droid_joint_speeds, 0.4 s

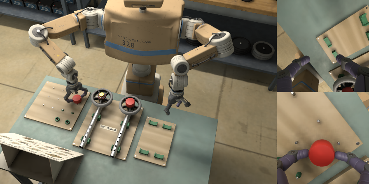R joints 100 52 -122 119 -65 -7 27, 316 -337 11, 0 0 -100, -60 80 0, 49, tips 0 -35 134, 0 30 131. L joints 123 24 -119 102 -69 25 -53, 400 218 171, 0 0 -100, 79 -62 0, 57, tips 0 37 146, 0 -36 147. Torso joints 506. Base. Camera 1173 145 1344, -59 -8 -81, -15 99 1

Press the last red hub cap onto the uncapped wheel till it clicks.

[0.05, 0.01, 0.02, 0.04, -0.04, 0.03, 0.04, 0.76, 0.000, 0.041, -0.026, 0.000, -0.053, -0.034, 0.00, 0.00, 0.00, 0.00, 0.00, 0.00, 0.00, 0.55, 0.000, 0.000, 0.000, 0.000, 0.000, 0.000, 0.000, 0.000, 0.000, 0.000]
